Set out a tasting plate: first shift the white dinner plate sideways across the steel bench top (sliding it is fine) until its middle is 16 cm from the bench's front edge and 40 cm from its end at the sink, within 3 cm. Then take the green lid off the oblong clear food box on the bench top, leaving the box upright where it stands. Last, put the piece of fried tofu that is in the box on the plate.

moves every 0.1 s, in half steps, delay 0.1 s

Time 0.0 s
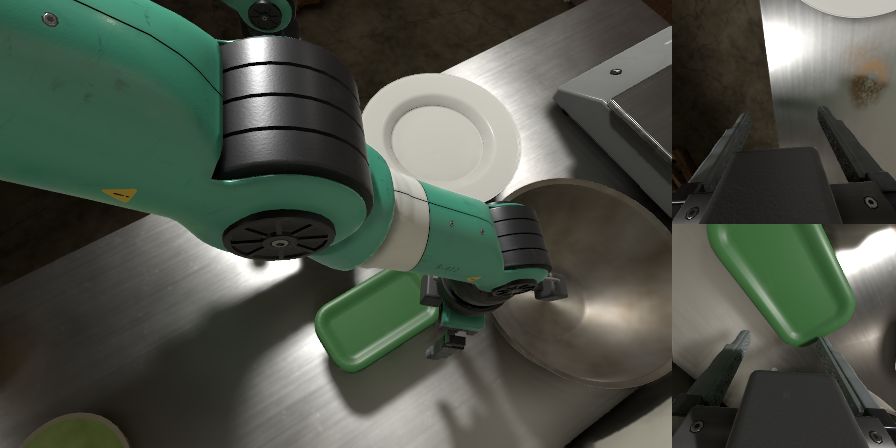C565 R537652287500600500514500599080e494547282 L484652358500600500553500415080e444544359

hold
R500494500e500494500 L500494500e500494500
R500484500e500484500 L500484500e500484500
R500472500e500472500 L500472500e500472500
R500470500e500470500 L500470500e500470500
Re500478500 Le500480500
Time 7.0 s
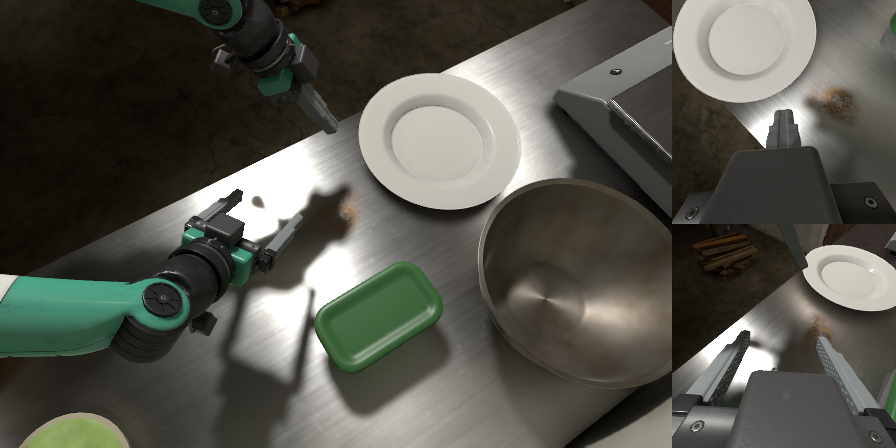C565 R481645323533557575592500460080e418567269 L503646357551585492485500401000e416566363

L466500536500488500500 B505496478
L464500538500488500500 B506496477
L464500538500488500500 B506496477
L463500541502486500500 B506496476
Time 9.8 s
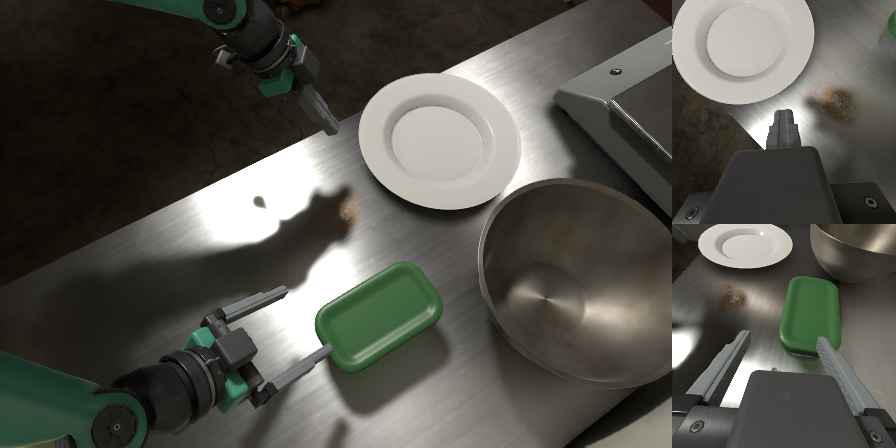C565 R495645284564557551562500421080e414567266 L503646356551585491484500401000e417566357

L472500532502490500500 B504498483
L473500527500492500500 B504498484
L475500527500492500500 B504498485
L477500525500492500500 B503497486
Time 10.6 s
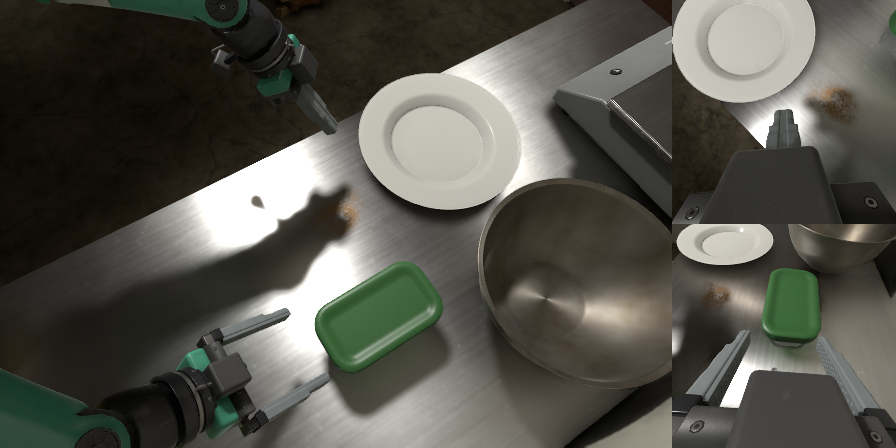C565 R496645276569557545555500416080e413567266 L503645357552585492485500401000e418564350

L486500516500494500500 B502499492
L490500513 B501499493
L491500511 B501499495
L491502507 B501500497
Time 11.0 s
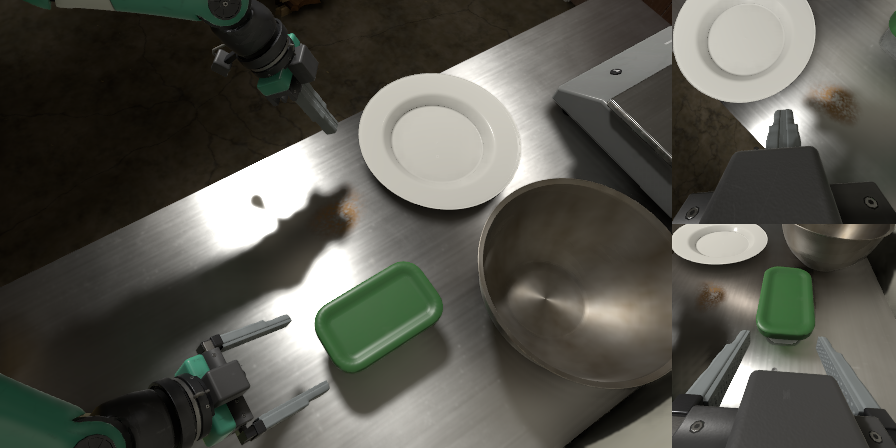C565 R496645274570557543553500415080e413567265 L503645357552585492485500401000e419563347

L495500505500498500500 B501500498
L497500504
hold
L500500502
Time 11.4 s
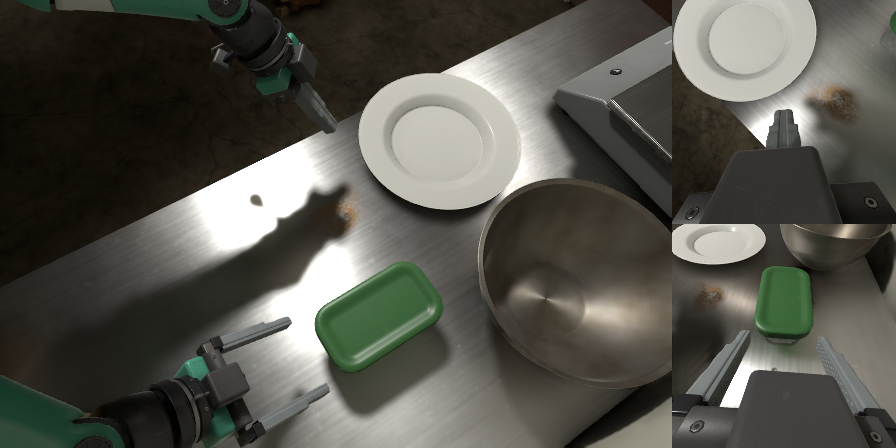C565 R496645274570557543552500415080e413567265 L502646357552585492485500401000e420563346

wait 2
R500502500 L500502500
R500514500e500514500 L500514500e500514500
R500530500e500532500 L500530500e500530500
R500548500e502548500 L500548500e500548500
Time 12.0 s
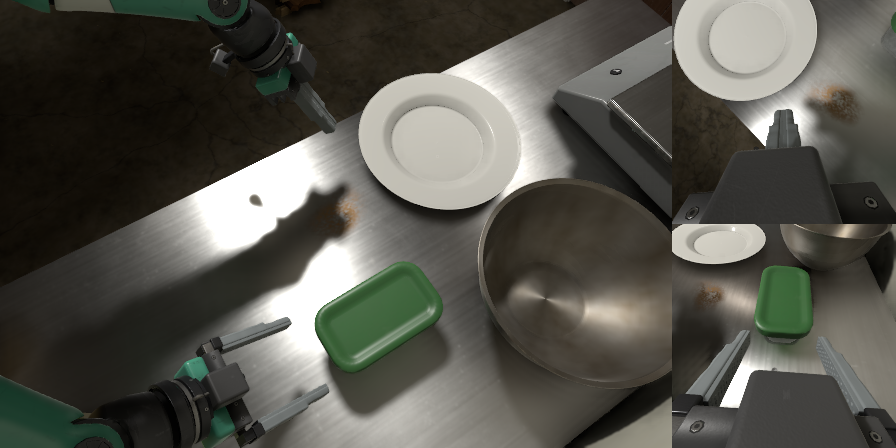C565 R496645274570557543552500415080e413567265 L502646357552585492485500401000e420563346

R500558500e502556500 L500558500e500556500
R500558500e500558500 L500558500e500558500
R500546500e498548500 L500546500e498548498
hold
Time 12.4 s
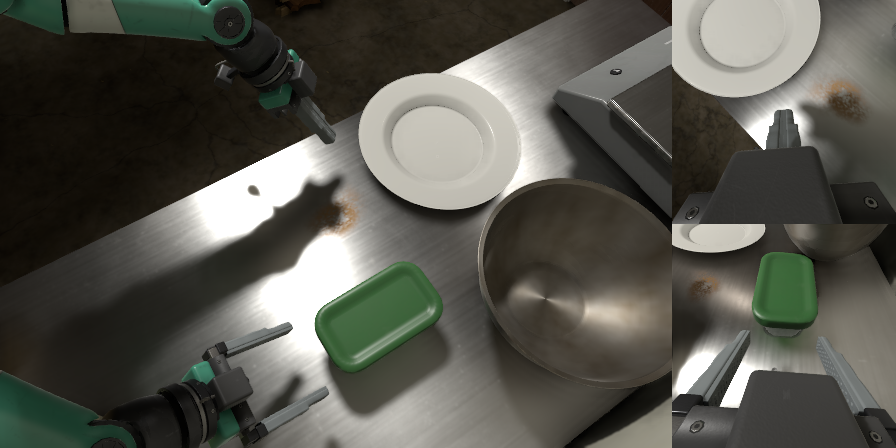C565 R496653274570557543552500415080e413575265 L502654357552585492485500401000e420571346

hold
hold
hold
L510500501
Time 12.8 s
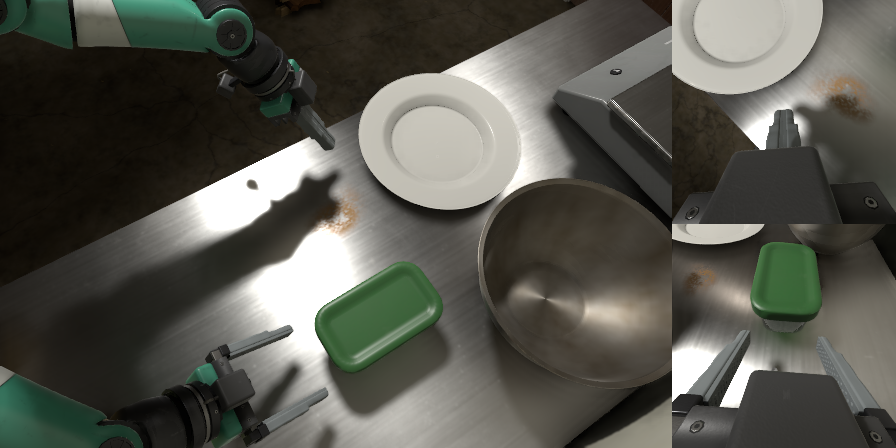C565 R496657274570557543552500415080e413578265 L502657357552585492485500401000e420575346

L526500501
L557500501
L585500500
L607500501
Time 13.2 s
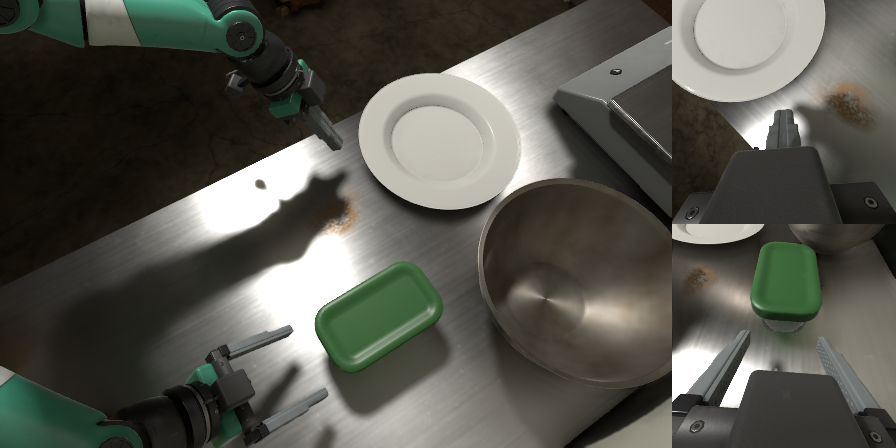C565 R495657274570557543552500415080e413578265 L507657358552585492485500401000e422576348

L619500502
L621498502
L617498502
L595498501
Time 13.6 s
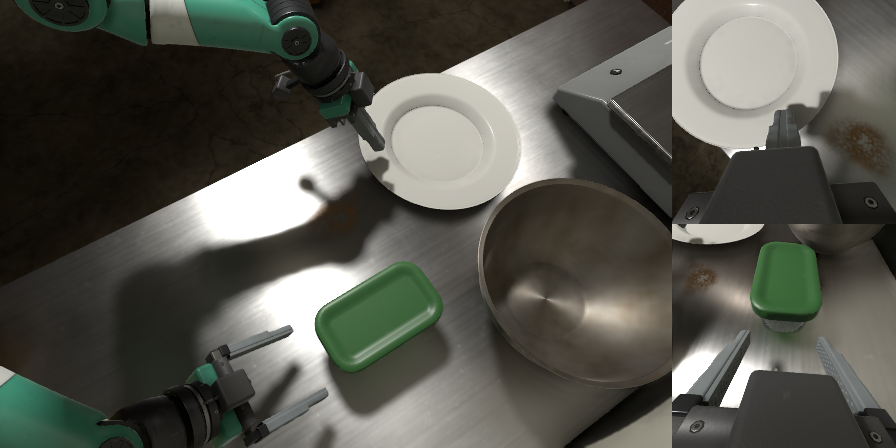C565 R496657274570557543552500415080e413578265 L525657358552585492485500401000e436580353

L568498500
L540498499
hold
hold
